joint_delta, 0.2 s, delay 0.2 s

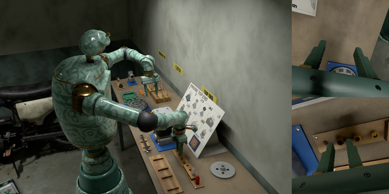R joints 85 25 -108 81 -119 79 20, 507 -142 42, 0 0 -100, 27 -96 0, 24. L joints 84 71 -81 131 -121 95 136, 370 251 207, 7 -20 -98, -97 -26 -1, 56. Torso joints 354. Base. Camera 380 -1330 976, -3 89 -45, 100 0 -6

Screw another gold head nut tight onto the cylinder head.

R488489497478498493496500
